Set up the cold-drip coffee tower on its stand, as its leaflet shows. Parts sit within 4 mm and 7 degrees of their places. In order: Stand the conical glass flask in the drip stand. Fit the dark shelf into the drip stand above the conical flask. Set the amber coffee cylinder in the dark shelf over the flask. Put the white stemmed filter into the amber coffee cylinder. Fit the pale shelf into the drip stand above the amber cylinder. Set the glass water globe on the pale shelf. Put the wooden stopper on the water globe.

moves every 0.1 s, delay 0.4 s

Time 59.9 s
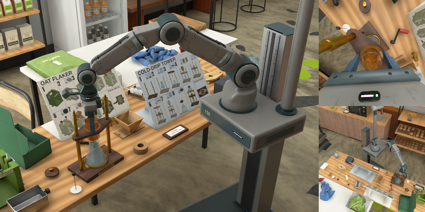C532 R431737578499600500475500597074e509638594

R500476467499509507485
R499489456499512509500
R497503453498514510486
R494518455499514511500
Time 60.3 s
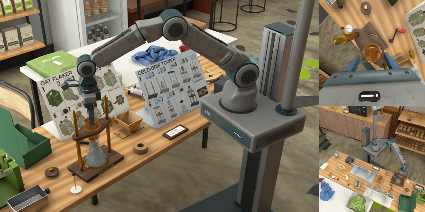C532 R431727577499600500476500597074e512634595

R492527458500514511500
R491534462500514511500
R489537467501514512500
R488537473502513512500
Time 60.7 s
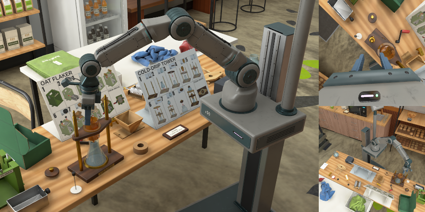C532 R430721560486599499492500600045e517631586

R488535476502512511500
R490528483501509508500
R493519489501506505500
R497509495501504503500
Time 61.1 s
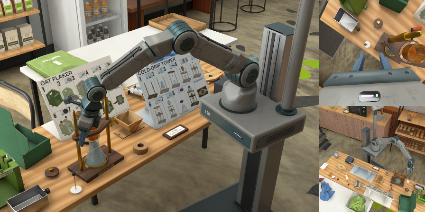C532 R427735544471596504512500599045e519640571

hold
R500500500
hold
hold
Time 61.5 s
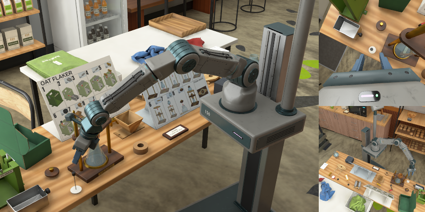C532 R423746536460591511526500597045e519651559

hold
R497507501
R494515503
R491524504
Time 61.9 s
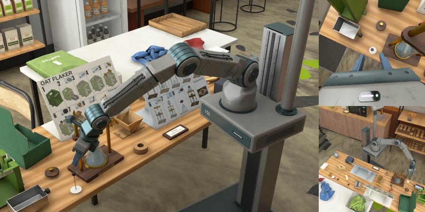C532 R423747536460591512527500596045e520653558

R490528504
R490529504
R490527504
R492521503
